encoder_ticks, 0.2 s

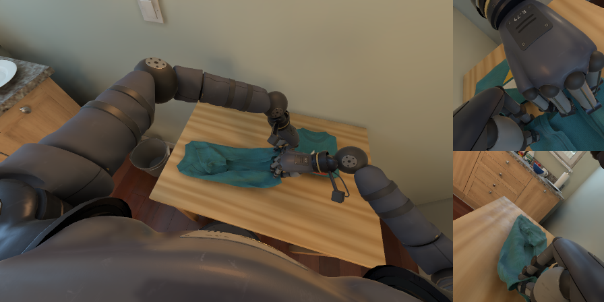R joints 14 47 -35 116 86 -61 -54, 370 -111 868, 0 25 -97, 4 97 25, 0, tips 15 38 124, 21 51 126, 6 51 126, -13 47 121, -28 49 109. L joints 80 6 -106 79 92 -46 -19, 472 -108 867, 0 18 -98, 0 98 18, 0, tips 16 -37 125, 22 -52 126, 4 -52 127, -12 -47 122, -28 -49 110. Torso joints 738. Camera 115 14 1432, 48 11 -87, 22 -98 0
2203,2581,1651,3364,3024,1349,1430,0,15,38,124,21,51,126,6,51,126,-13,47,121,-28,49,109,2962,2114,843,2947,3098,1524,1829,0,16,-37,125,22,-52,126,4,-52,127,-12,-47,122,-28,-49,110,738

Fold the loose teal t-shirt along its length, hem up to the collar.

2220,2576,1645,3383,3006,1339,1467,0,21,79,101,18,26,113,5,39,119,-13,47,121,-27,49,109,2984,2131,834,2973,3113,1533,1833,0,21,-81,100,18,-25,112,5,-38,119,-12,-47,122,-28,-50,109,737
